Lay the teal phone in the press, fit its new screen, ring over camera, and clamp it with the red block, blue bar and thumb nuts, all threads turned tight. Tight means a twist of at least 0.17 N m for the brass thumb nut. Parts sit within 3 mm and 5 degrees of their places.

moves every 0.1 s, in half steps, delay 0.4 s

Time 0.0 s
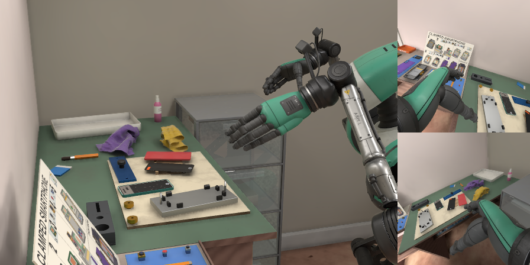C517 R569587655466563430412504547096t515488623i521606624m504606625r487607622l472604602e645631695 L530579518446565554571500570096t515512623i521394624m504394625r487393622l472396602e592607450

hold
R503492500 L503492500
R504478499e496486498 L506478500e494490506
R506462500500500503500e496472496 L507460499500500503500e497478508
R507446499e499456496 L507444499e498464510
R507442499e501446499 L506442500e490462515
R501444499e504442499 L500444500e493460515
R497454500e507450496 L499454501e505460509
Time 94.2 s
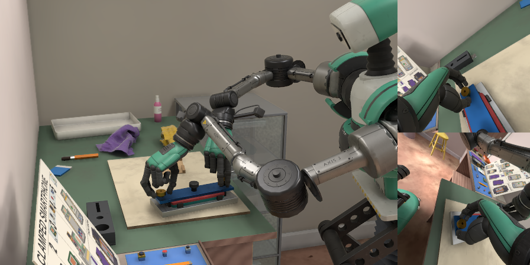C517 R518633577500600501493501400028t515525624i524568625m506568625r490540564l478539559e566576668 L476633556499600501590501543027t515474624i524432625m506432625r490460565l478460559e544605496

Rt501512496i499495498m500496498r500500497 L503500500499500499500t501495499i500502499m500504499r500500499l501500499
Rt501509498i499497499m500497499l501501497 Lt501488497i499504498m499507497r500500497l501500497
R500498500t501510498i500495499m500496499r500500497 Lt501485496i499506498m499508497
R500498500500504500500r500500497l501500498 L503500500500504500500t501490497i499505498m500506497r500500497l501500497
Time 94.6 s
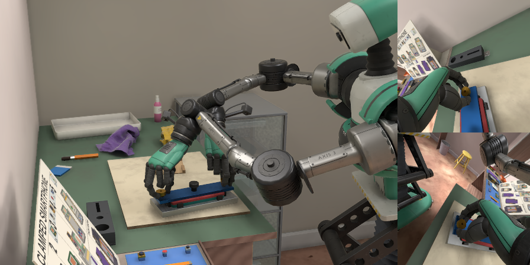C517 R519633577500600501521500402021t515528625i524565626m506564626r490540566l478539559e562578664 L476633556499600500574501567022t514473625i524435626m507435626r490460566l478461560e543603504

R500498500500524500500r500500497l500500498 L500498500500524500500t500492498m500505498r500500497l500500498
R501500501500550500500 L500498500500550500500t500493498r500500497l500500498
R501500501501574501500r500500497l500500498 L501498499501574499500r500500497l500500498
R500500500501586501500e533474529 L503500500501586499500e512504417
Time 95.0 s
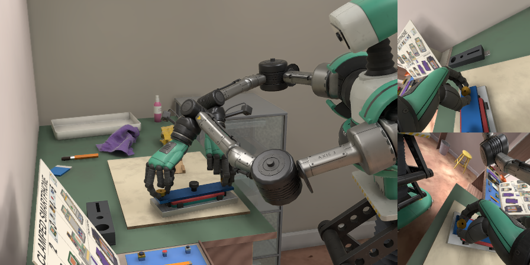C517 R518633577500600501521501402020t515529624i524565625m506564625r490540562l479540556e562578664 L476633556499600500574501567019t515470624i524436625m506436625r490460563l479461557e543603504

R501498499500590500500t501511497i499494498m499494498r500501498l500501498 L503498500501592499500t500491498i499505499r500499497l500499498
R501500499500590500500t501512497i498493498l500501498 L501498501501592499500t500490498i499506499m500506498l500499498
R501500499500590500500t502514496m500493498r499501499 L501500501503590500500t500488497i499507498m500507497l500499498
R500500500503594500500m500494498r499501499l500501499 L503500500503594500500m500508497r499499499l500499498
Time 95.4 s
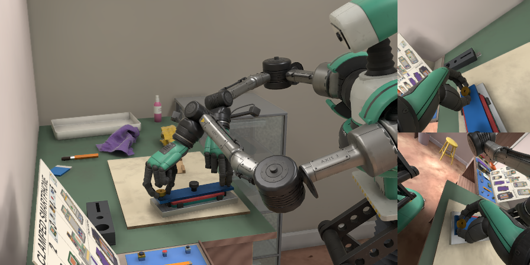C517 R518633577500600501490501400020t515530624i524565625m507564625r490540559l479540554e567577668 L476633556499600500591501542020t515471624i524436625m506436625r491460560l479460555e544605496

R500500500503600500500l500501499 L503500500501600499500
R500498500501608501500r500501499 L501500501501608499500r499499499l500499499
R499498499501614501500 L500500500501612499500
R499500499503618500500e423508416 L500500500501614499500
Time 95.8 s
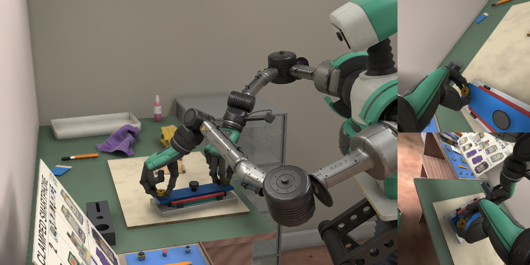C517 R518633577501600501428501431019t514529624i523564625m506564625r490541557l478541552e569573670 L476633556499600500596500472019t514470624i524436625m506436625r491460557l479459552e548605480

R497500500503618500500t502513496r500501500 L500500500501616499500t502489497r500499500
R499498501504606502500t501507498i500497499m500498499e437506408 L501500501503606500500t501495499i499503500m500504499
R500498500506588500500t500501500i500501500m500501500r500499500e452502421 L501500501503588500500t500499500i500499500m500499500r500501500
R500498500504542499500t501500500i500502500m500502500r500499500 L503498500501542499500t500501500r500501500
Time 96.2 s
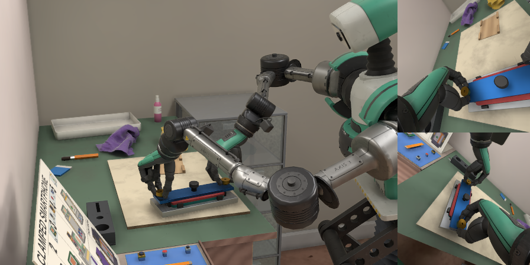C517 R518633577501600500400501499019t514529624i523564625m506563625r490542556l478542551e558575659 L476633556500600499551499414019t514470624i524436625m506436625r490459556l478458551e546602481

R500498500501486499500t501499500i500503500m500502500 L503498500500484500500t500501500i500498500m500498500
R501500501500434497500t501499500i500503500m500502500e530484552 L503500500499434501500t500501500i500497500m500497500
R501498501499404499500t501498500i500504500m500504500 L503500500499402501500t500502500i500497500m500497500
R501498501499390499500i500502500m500503500 L503498500500390500500i500499500
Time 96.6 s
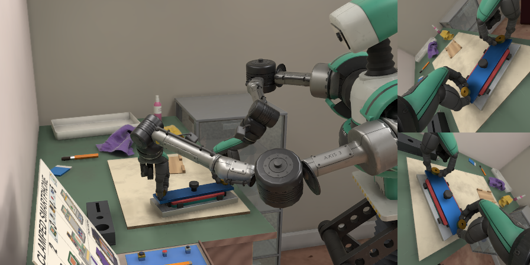C517 R518633576501600500421500561022t513527624i523564625m506564625r490542556l478542551e548576645 L476633556500600500486500401021t514472624i524436625m506435625r490459556l478458551e541596493

R501500501497388500500e573494588 L501500501500388500500t501502500i500499500m500498500r500500502l500501502
R501500501497390500500m500501500r500500503l500499503 L500498503501390501500m500499500l501502503
R501500501497394500500r500499503 L500498503500394503500i500499500r500499504l500501502
R500500500497398500500r500499507l501498506 L500498500499398501500r500501504l501502503e494500520
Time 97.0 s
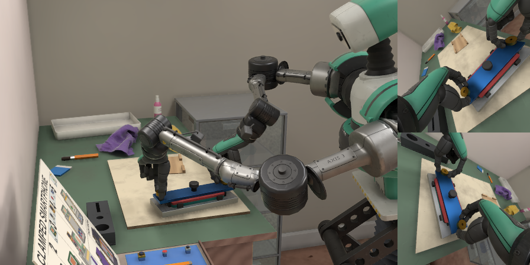C517 R518633577501600501402501519028t514525625i523568625m506567625r490541556l478542551e557574658 L476633556500600500534500406026t513474624i524433625m506432625r490459556l478458551e546602480

R500500500497404500500 L500498500500404500500i500499500r500500503l501502503
R499498501497410500500i500501500l500500503 L499498501500408500500r500500502l501502503
R499498501497410500500t501500500r500500502l500500502 L500500500500408500500r500500502l500500502
R499498499497408500500r500500502l500500502 L500500500497408500500r500500502l500500502
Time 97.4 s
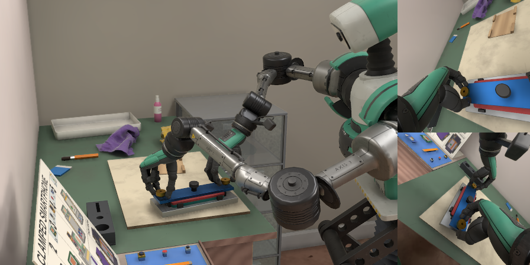C517 R518633577501600502416502446029t514524625i523569625m506569625r490541559l478541554e569573670 L476633556499600500589501454028t514475624i524432625m506431625r490459560l478460554e547603478

R499500499497410500500t500504500i500498500m500497500r500500502 L500500500497410500500t501496500i500502500m500503500r500501503l500499503e481490582
R501500499499418499500t500506500i500496500m500495500 L500500500499416499500t501495500i500504500m500505500
R501498499499436499500 L500500500499436499500t500495500m500505500r500500502
R501498499500488500500t500505500i500496500m500495500 L501498499499488499500t500496500i500504500m500505500
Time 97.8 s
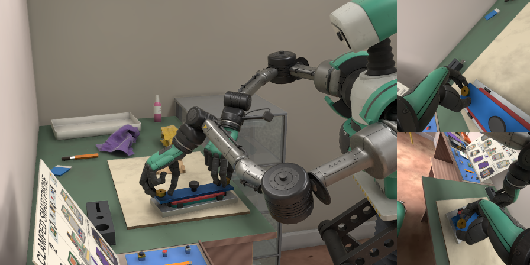C517 R518633577500600502465502406030t515524625i523569625m506569625r490540564l478540558e569574670 L476633556499600501599501517029t514475624i524431625m506431625r490459563l479462557e545604490

R500500500500540500500t500500499i500496500m501500500 L501498499499540499500t501499499i500499500m500501499
R500500500501574501500t500502499i501500500m500499499 L503500497499574499500t502494498i499501499m500503498r500500499l500500499
R500500500500586500500t501508498i500498499m500496498r500500499e532474528 L503500500500588500500t501488497i499504499m500505498r500500497l501500497e512502420
R500500500500590500500t502514497i499496499m499493498r500500497l501500497 L500498500501592499500t500487497i499506499m500506498
